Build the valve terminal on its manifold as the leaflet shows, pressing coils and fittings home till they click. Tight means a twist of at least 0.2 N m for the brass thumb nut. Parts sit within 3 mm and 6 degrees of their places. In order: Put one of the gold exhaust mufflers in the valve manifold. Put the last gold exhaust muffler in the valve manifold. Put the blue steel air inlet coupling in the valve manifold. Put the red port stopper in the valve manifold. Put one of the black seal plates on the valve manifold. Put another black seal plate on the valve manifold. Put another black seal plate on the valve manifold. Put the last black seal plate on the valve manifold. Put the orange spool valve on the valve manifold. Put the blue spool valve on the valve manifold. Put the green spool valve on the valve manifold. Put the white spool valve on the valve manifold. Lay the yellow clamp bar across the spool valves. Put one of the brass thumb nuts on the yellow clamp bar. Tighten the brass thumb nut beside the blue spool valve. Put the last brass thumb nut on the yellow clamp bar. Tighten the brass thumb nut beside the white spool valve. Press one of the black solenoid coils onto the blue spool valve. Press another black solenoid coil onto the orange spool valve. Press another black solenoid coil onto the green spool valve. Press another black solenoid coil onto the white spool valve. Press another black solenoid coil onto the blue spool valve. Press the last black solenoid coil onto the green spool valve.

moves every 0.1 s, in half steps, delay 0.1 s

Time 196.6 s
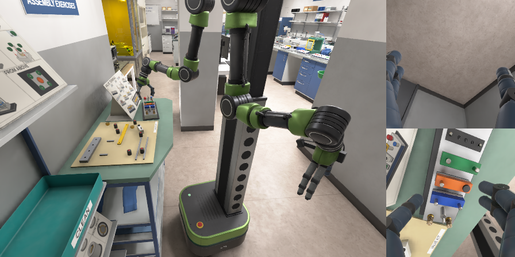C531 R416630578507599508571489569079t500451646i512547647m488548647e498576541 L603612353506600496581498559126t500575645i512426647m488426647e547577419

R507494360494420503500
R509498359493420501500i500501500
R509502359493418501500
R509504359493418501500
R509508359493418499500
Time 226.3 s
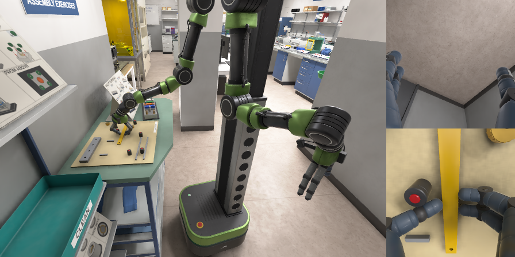C531 R395662495500600500598501519018t500482629i512518631m488516631e488574525 L603613353506600496581498559126t500575645i512426647m488426647e547577419

Rt500499501i500499500m500499500
Rt500506497i500493497m500495497
Rt500513492i500488494m500491494
R506506503t500518488i500485492m500487492
Rt500516490i500487493
R506500503
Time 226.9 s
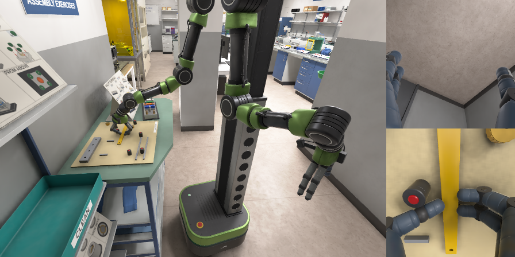C531 R395663495500600500598500519013t500485626i512516630m488514630e488574525 L603612353506600496581498559126t500575645i512426647m488426647e547577419

R506496503t500511495i500486493m500487493
R506484503
R503470503
R501446501500500500500t500514492m500486493
R501420501
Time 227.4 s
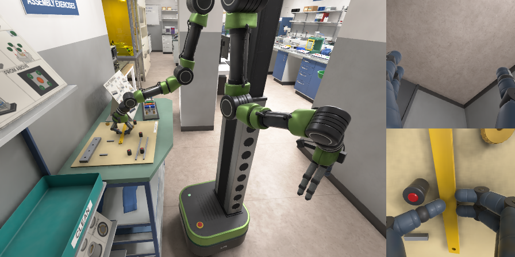C531 R396660495500600500598500519011t500485627i512513629m488513630e490575526 L603612353506600496581498559126t500575645i512426647m488426647e547577419

R501414501500510500500t500516490i500489494
R503430503500526500500
R501450507500544500500
R504462513500558500500
R504464518500568500500
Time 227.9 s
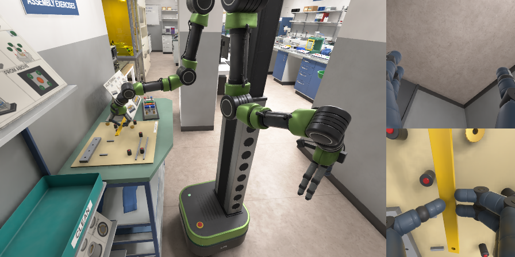C531 R396646496500600500600500503011t500485628i512513629m488513630e493576526 L603612353506600496581498559126t500575645i512426647m488426647e547577419

R506464525501574501500
R508466531501578501500
R511468537501580501500
R511472540500582500500
R510476541500582500500
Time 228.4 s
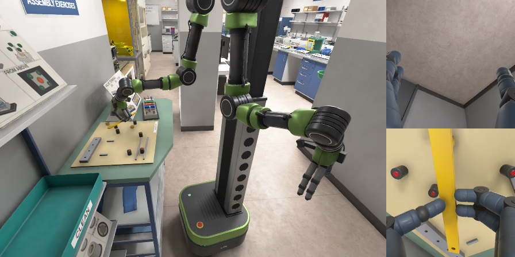C531 R398639501499600500587500450011t500485628i512513629m488513630e492575525 L603612353506600496581498559126t500575645i512426647m488426647e547577419

R508480542500580500500
R511482545501580499500
R511484545501580499500
R513484547501580499500
R514486545501580499500
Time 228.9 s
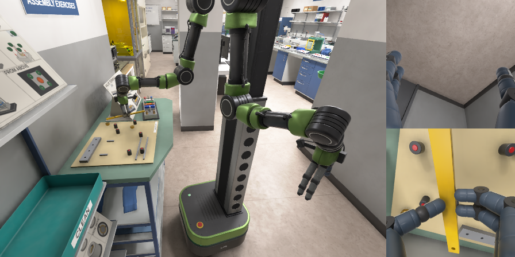C531 R399635510499600500544500410011t500485628i512513629m488513630e488574525 L603612353506600496581498559126t500575645i512426647m488426647e547577419

R514488545501580499500
R513490547501580499500
R511490545501580499500
R513492547497578506500
R513492544493574518500
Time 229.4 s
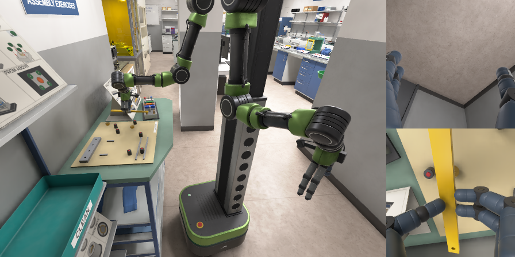C531 R402633519500600501487500401011t500485628i512513629m488513630e483573525 L603612353506600496581498559126t500575645i512426647m488426647e547577419

R515492544489570531500
R517494542486570537500
R517494542484570535500
R517496542482570533500
R514496542480570528500
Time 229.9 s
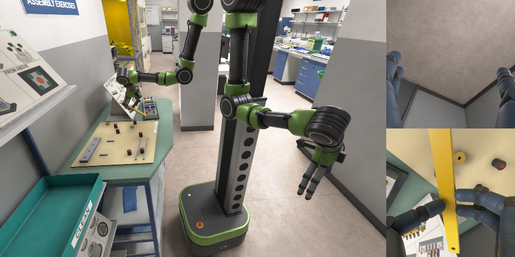C531 R404632528477597497441484421011t500485628i512513629m488513630e493576530 L603612353506600496581498559126t500575645i512426647m488426647e547577419

R515496544479572527500
R514496545477574523500
R515496547476574518500i500489495m500486492
R515496547476574516500
R515496547475576511500
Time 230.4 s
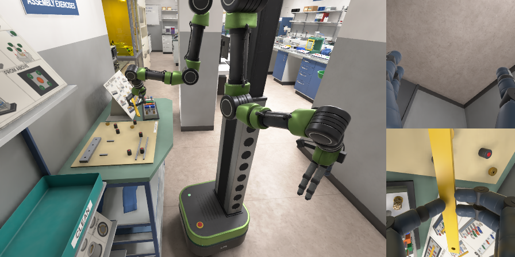C531 R406631537459591500414462465011t500485628i512513630m488513630e501577533 L603612353506600496581498559126t500575645i512426647m488426647e547577419

R514498545475576508500
R513498547473576507500
R513498547473576504500
R513498547473576501500
R513498547472574497500
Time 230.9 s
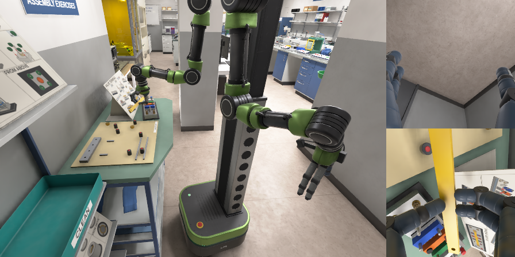C531 R409631547456589507413455523011t500485628i512513630m488513630e503577534 L603612353506600496581498559126t500575645i512426647m488426647e547577419

R513500547472574494500
R511500548472574491500
R511500548473574490500
R510498547473574484500
R510500544473574482500
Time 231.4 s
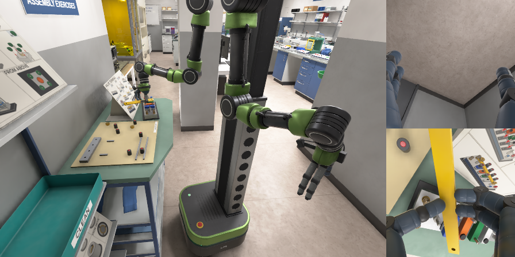C531 R411631556465593510438469572011t500485628i512513630m488513630e501577536 L603612353506600496581498559126t500575645i512426647m488426647e547577419

R510500544473572479500
R508500542475572475500
R508500542473570470500
R507500541475568466500
R508502542477568469500
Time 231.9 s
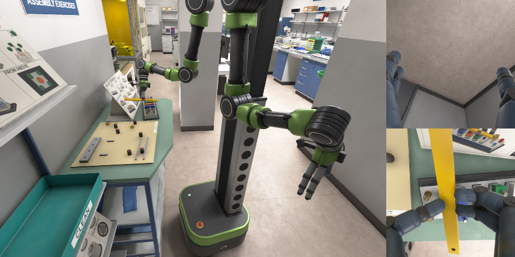C531 R413631565487599505481493598011t500485628i512513630m488513630e493575542 L603612353506600496581498559126t500575645i512426647m488426647e547577419

R510502544484572479500
R513504544490576490500
R514504545496580499500
R515506544499580501500
R515506544501580501500
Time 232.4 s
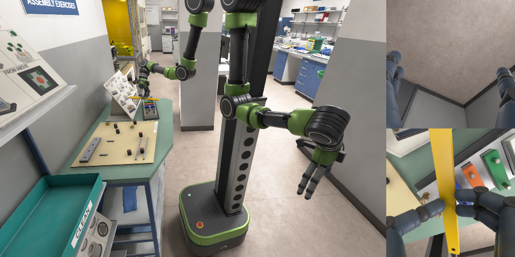C531 R415633574499600497535503594011t500485628i512513630m488513630e494575544 L603612353506600496581498559126t500575645i512426647m488426647e547577419

R513508544501580501500
R513510544501580501500
R511514542501578501500
R513518538500576503500
R510520533501570501500
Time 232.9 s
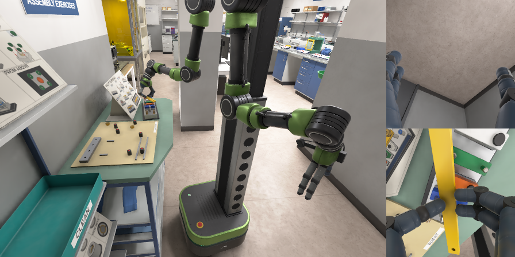C531 R418635583498600498581503559011t500485628i512513630m488513630e501577541 L603612353506600496581498559126t500575645i512426647m488426647e547577419

R508522523501562501500
R506518514501546501500
hold
hold
hold
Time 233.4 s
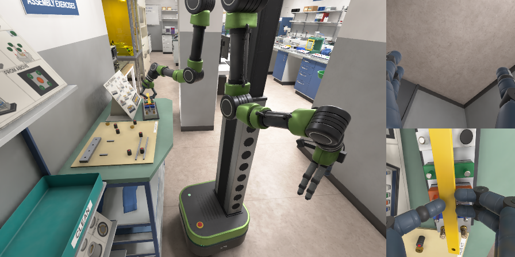C531 R419639587497600499596503527011t500485628i512513630m488513630e504577538 L603612353506600496581498559126t500575645i512426647m488426647e547577419

R500500500
R500500500500500500500
R501500501
R500504503
R500508503501500501500
R500510503
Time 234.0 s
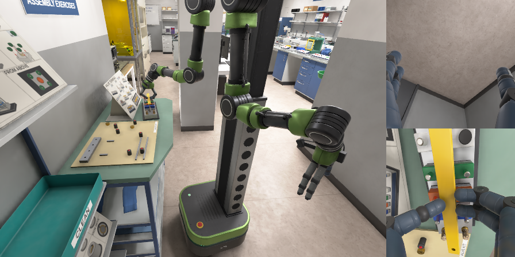C531 R419640587497600500596503527011t500485628i512513630m488513630e504577538 L603612353506600496581498559126t500575645i512426647m488426647e547577419

R501510501
R501510501
R503510500
R500508500
R500508500
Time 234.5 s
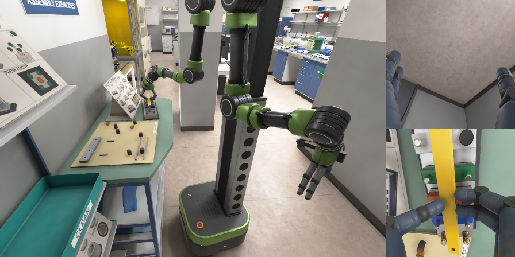C531 R419642588496600500596504527011t500485628i512513630m488513630e504577538 L603612353506600496581498559126t500575645i512426647m488426647e547577419

R500506500
R501504501
hold
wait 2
R501500499
hold
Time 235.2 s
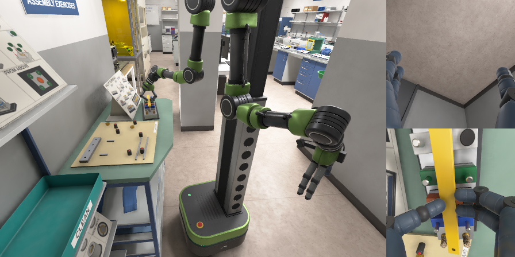C531 R419643588496600500596504527011t500485628i512513630m488513630e504577538 L603612353506600496581498559126t500575645i512426647m488426647e547577419

R501504499
R501508501
R501512501
R501514501
R500514500
R500512500
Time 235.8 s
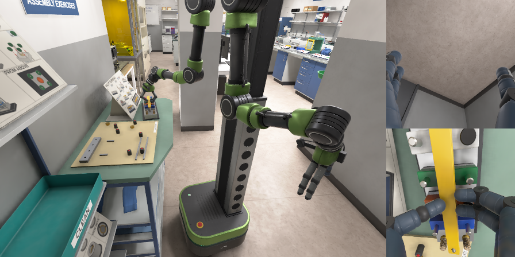C531 R419645588496600500596504527011t500485628i512513630m488513630e504577539 L603612353506600496581498559126t500575645i512426647m488426647e547577419

hold
hold
hold
hold
R501506501t500508496i500494497m500492496
Rt500499500i500499500m500499500
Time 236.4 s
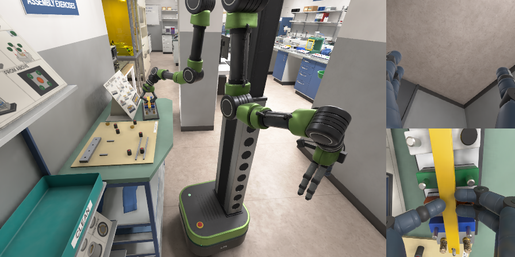C531 R419646588496600500596504527011t500485628i512513630m488513630e504577539 L603612353506600496581498559126t500575645i512426647m488426647e547577419

Rt500498500i500501500m500501500
Rt500497500i500503500m500503500
Rt500497500i500504500m500504500
Rm500504501
hold
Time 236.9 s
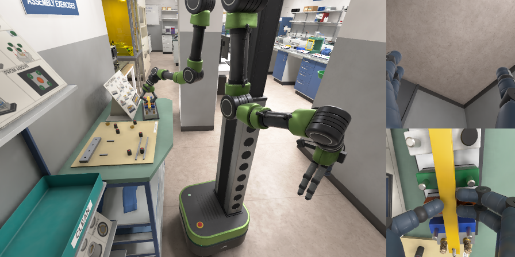C531 R419646588496600500596504527016t500482627i512516630m488514628e503577539 L603612353506600496581498559126t500575645i512426647m488426647e547577419

Rt500499500m500504502
R503498500t500499501m500504503
R503490500
R503478500t500501500m500505503
R503464500
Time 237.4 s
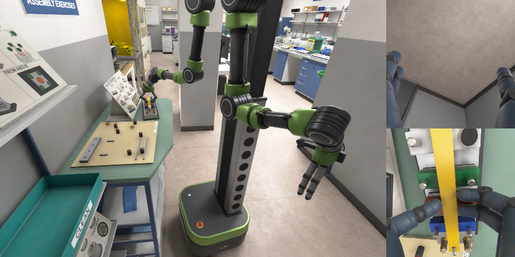C531 R419645588496600500596504527019t500481628i512517630m488518631e504577539 L603612353506600496581498559126t500575645i512426647m488426647e547577419

R503448500t500501500i500501500m500501500
R501436499t500499501
R500440500
R500462500t500499501i500501500
hold
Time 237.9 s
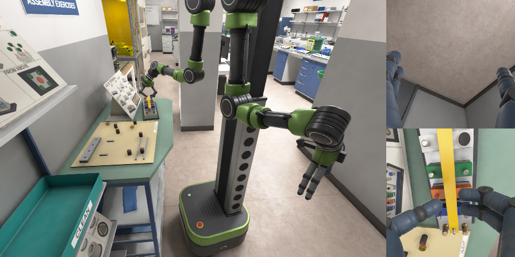C531 R419634587496600500596504527020t500481629i512518630m488519631e505577538 L603612353506600496581498559126t500575645i512426647m488426647e547577419

hold
R501498501
hold
Rt500499501i500500501
Rt500493507i500507507m500506506
Rt500476516i500523515m500523515
Rt500457516i500543516m500543516
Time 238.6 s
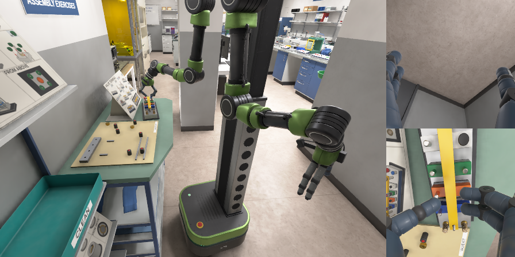C531 R419634588496600500596504527036t500473637i512526638m488526638e505577538 L603612353506600496581498559126t500575645i512426647m488426647e547577419

Rt500456510i500547509m500547509
hold
Rt500483498i500517498m500517498
hold
Ri500502499
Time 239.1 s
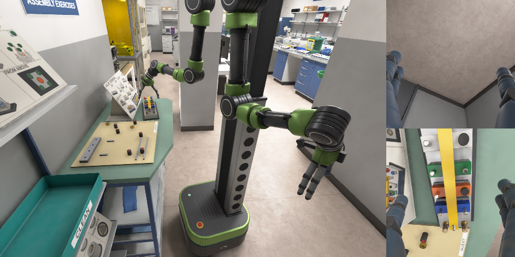C531 R419634588496600500596504527126t500426646i512574647m488574647e505577538 L603612353506600496581498559126t500575645i512426647m488426647e547577419

R499498496500498500500t500503500i500496500m500496500
R493486467501492499500t500512500i500488500m500488500
R486474435501486499500i500488500
R479474400500480497500t500510499i500490499m500490499
R476480377499476499500t500510499i500490499m500490499
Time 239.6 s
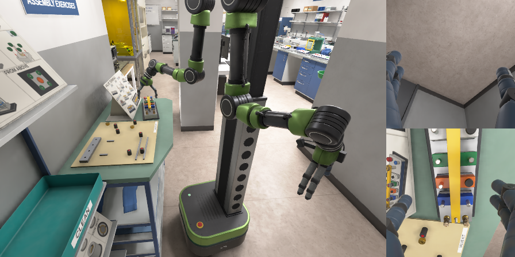C531 R417631579497600501594503533107t500437646i512561647m488562647e506577536 L603612353506600496581498559126t500575645i512426647m488426647e547577419

R473490366499474499500t500511500i500489500m500489500
R472494361499472499500t500512500i500488500m500488500
R470502360499472499500t500512500i500487500m500487500
R470506360499472499500t500512500i500488500m500488500
R472512361499474499500t500512500i500488500m500488500
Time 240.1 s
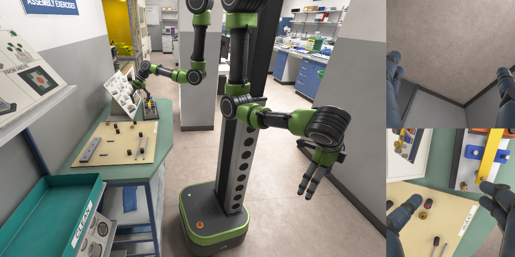C531 R411630550499600501586501551072t500455646i512544647m488544646e509577534 L603612353506600496581498559126t500575645i512426647m488426647e547577419

R472518361499474499500t500512500i500488500m500488500
R470530366499474499500t500512500i500488500m500488500
R473544371497472500500t500512500i500488500m500488500
R479562397497474500500t500503500i500498500m500498500
R486570426499478501500t500513497i500490498m500490498
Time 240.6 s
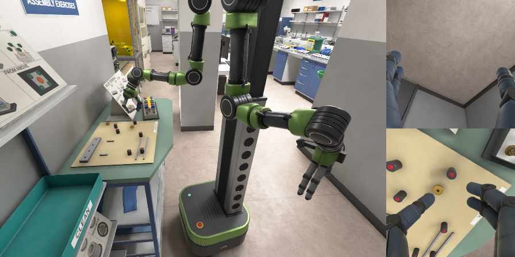C531 R405637522500600500575500567040t500471646i512528647m488528647e504577533 L603612353506600496581498559126t500575645i512426647m488426647e547577419

R493556459t500502500i500499500m500498500
Rt500512497i500491498m500491498
R500510497t500499501i500499501m500499501
R501502501t500506498i500495499m500495499
R501500501499498499500t500496501i500502501m500502501
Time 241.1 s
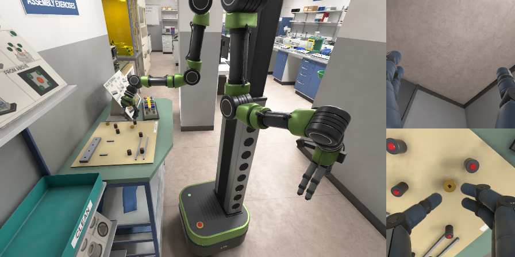C531 R403644517500600500571500571027t500479644i512522646m488522646e502577533 L603612353506600496581498559126t500575645i512426647m488426647e547577419

R501500501t500496501
hold
R501500501500500500500t500498501
hold
hold
R503504494
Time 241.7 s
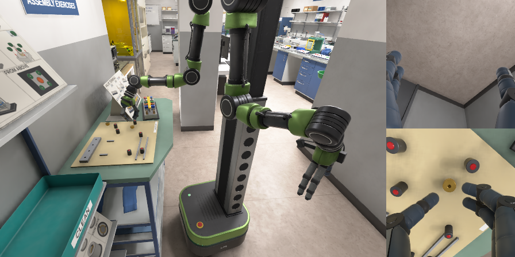C531 R404644517500600500570500571032t500475645i512524646m488524646e501577533 L603612353506600496581498559126t500575645i512426647m488426647e547577419

R503512489
R503532489
R501550493
R501554499
R501546501
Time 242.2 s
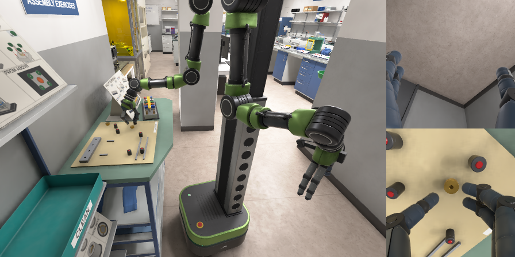C531 R404651515501600500570500571032t500475645i512524646m488524646e500577532 L603612353506600496581498559126t500575645i512426647m488426647e547577419

R501534501
R501526501
R501518501
R501514501
hold
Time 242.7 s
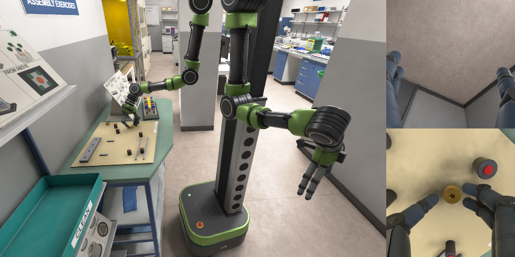C531 R404657515500600500570500571032t500475645i512524646m488524646e498577532 L603612353506600496581498559126t500575645i512426647m488426647e547577419

hold
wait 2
R501500501t500505500i500495500m500496500
hold
Rt500505500m500495500
R501500501t500505500i500495500m500495500
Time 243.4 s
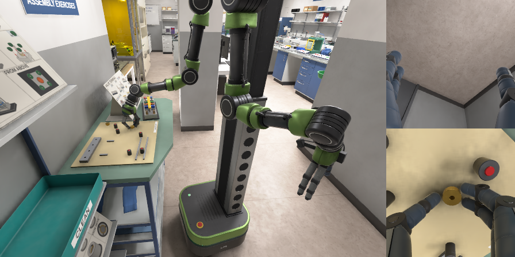C531 R404658515500600500570500571024t500479645i512520646m488521646e498577532 L603612353506600496581498559126t500575645i512426647m488426647e547577419

Rt500505500i500495500m500496500
Rt500505500m500495500
Rt500502499i500499499m500499499
Rt500507497i500495498m500495498
R501494501t500511495i500492497m500492497
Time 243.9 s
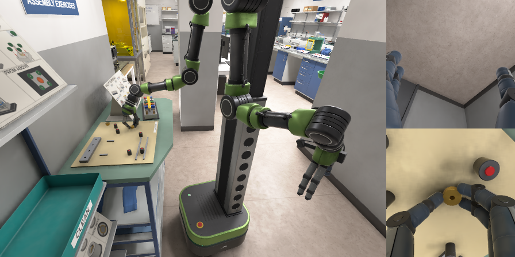C531 R404658515500600500570500571018t500483645i512517646m488518646e498577532 L603612353506600496581498559126t500575645i512426647m488426647e547577419

R501486501t500513495i500490497m500490497
R501476501
R501464501t500511496
R501446501i500490496
R501426504
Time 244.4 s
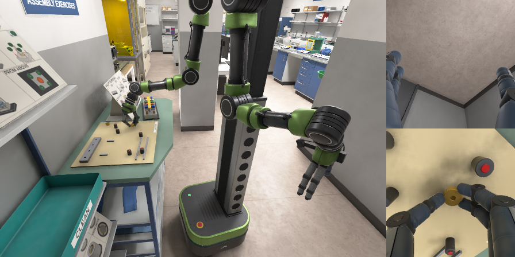C531 R404652515500600500570500571015t500484645i512517646m488517646e500577532 L603612353506600496581498559126t500575645i512426647m488426647e547577419

R508408520500496500500
R518402541500492500500
R531414568500486500500
R541434592500484500500
R549456609500484500500
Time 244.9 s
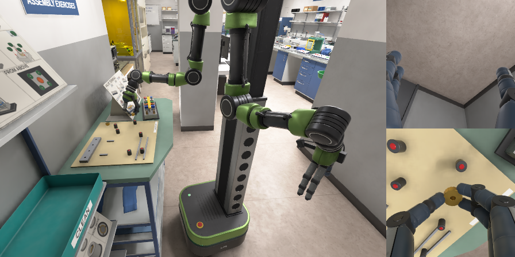C531 R408635525500600500566500576015t500484645i512517646m488517646e506577533 L603612353506600496581498559126t500575645i512426647m488426647e547577419

R552472617500484500500
R552486620501484499500
R552494620501482499500
R552504620501482499500
R549510615501484499500
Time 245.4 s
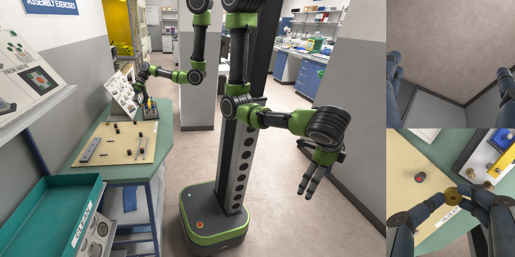C531 R418631549499600500556501583015t500484645i512517646m488517646e509577533 L603612353506600496581498559126t500575645i512426647m488426647e547577419

R542520596501486499500
R532526572501490499500
R518522544
R510514521500496500500
R504504507500498500500
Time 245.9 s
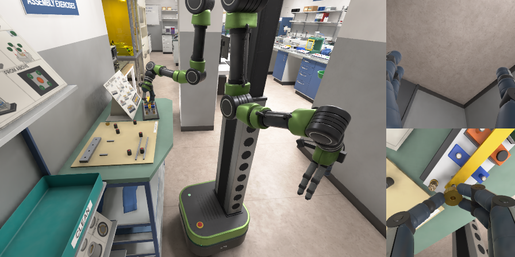C531 R424635563500600500550500587015t500484645i512517646m488517646e508577535 L603612353506600496581498559126t500575645i512426647m488426647e547577419

R501500501
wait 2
R501500501
hold
R501502501
hold
R500500500
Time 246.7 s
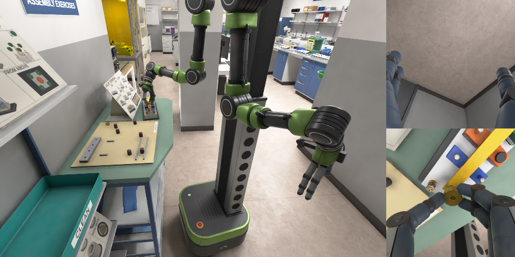C531 R425635563500600500550500587015t500484645i512517646m488517646e508577535 L603612353506600496581498559126t500575645i512426647m488426647e547577419

hold
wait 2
R501504501
R501508501
R501512501
R500510503t500510496i500490496m500490496
